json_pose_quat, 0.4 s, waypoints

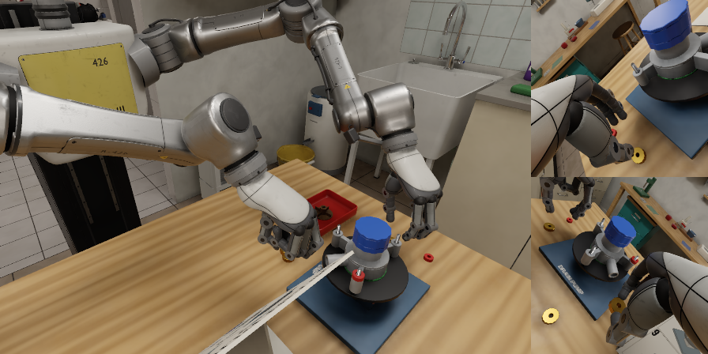R 687 28 100, 0 0 -100, 98 20 0, 11, tips 17 32 122, 18 70 123, 7 47 73, -11 45 65. L 798 254 73, 0 0 -100, -91 42 0, 37, tips 14 -24 135, 26 -77 135, 7 -78 135, -11 -44 72. Base. Camera 899 -278 477, -55 65 -53, 76 65 0
{"right": {"position": [0.687, 0.028, 0.100], "rotation": [0.001, -0.631, -0.775, 0.002], "gripper": 0.011, "thumb": [0.017, 0.032, 0.122], "index": [0.018, 0.070, 0.123], "middle": [0.007, 0.047, 0.073], "ring": [-0.011, 0.045, 0.065]}, "left": {"position": [0.798, 0.254, 0.073], "rotation": [0.001, -0.539, 0.843, 0.002], "gripper": 0.037, "thumb": [0.014, -0.024, 0.135], "index": [0.026, -0.077, 0.135], "middle": [0.007, -0.078, 0.135], "ring": [-0.011, -0.044, 0.072]}, "base": [0.000, 0.000, 0.000]}

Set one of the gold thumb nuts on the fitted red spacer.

{"right": {"position": [0.777, 0.045, 0.146], "rotation": [-0.002, -0.632, -0.775, 0.000], "gripper": 0.000, "thumb": [0.016, 0.035, 0.122], "index": [0.019, 0.066, 0.122], "middle": [0.007, 0.048, 0.072], "ring": [-0.011, 0.044, 0.065]}, "left": {"gripper": 0.038, "index": [0.026, -0.078, 0.136]}}
